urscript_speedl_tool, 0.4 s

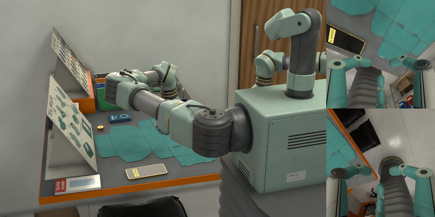R 343 753 1560, -12 99 -3, 69 6 -72, 44, tips 0 -30 133, 26 15 132, -26 15 133. L 24 755 1480, 12 99 3, 27 -6 96, 44, tips 0 30 133, 26 -15 132, -26 -15 133. Base. Camera 887, -1 40 91, 100 3 0

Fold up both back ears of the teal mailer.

speedl(in_tool([0.000, 0.001, 0.000, 0.00, 0.00, 0.00]), a=5) # right
rq_move(177) # right
set_thumb([0.000, 0.000, 0.000]) # right
set_index([0.000, 0.000, 0.000]) # right
set_middle([0.000, 0.000, 0.000]) # right
speedl(in_tool([-0.001, 0.000, 0.000, 0.00, 0.00, 0.00]), a=5) # left
rq_move(177) # left
set_thumb([0.000, 0.000, 0.000]) # left
set_index([0.000, 0.000, 0.000]) # left
set_middle([0.000, 0.000, 0.000]) # left
set_base([0.079, -0.194, 0.341])
